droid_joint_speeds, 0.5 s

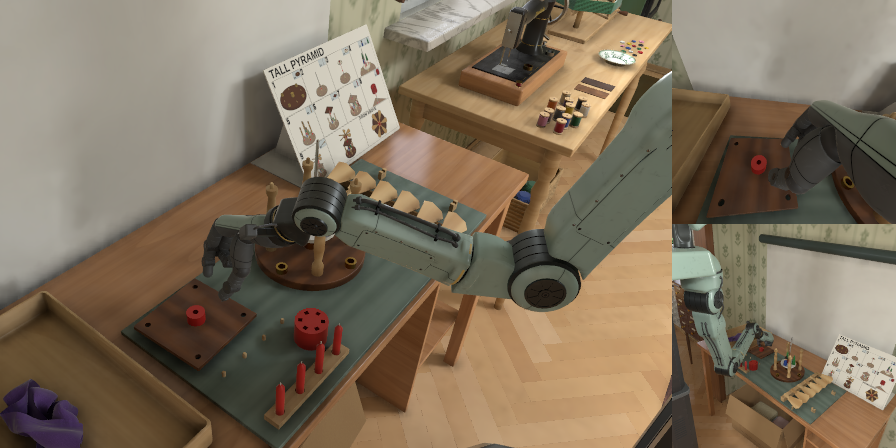R joints -33 12 94 -15 -64 57, 615 332 108, 12 40 -91, 97 -25 1, 26, tips 19 25 149, 20 87 150, 8 52 89, -13 48 79. Torso joints 703. Base. Camera 30 777 821, 48 -62 -62, -75 -66 8

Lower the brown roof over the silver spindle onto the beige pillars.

[-0.06, 0.08, -0.25, -0.07, 0.15, 0.12, 0.78, 0.000, 0.000, 0.000, 0.000, 0.000, 0.000, 0.000, 0.000, 0.000, 0.000, 0.000, 0.000, 0.000, 0.000, 0.000, 0.000]
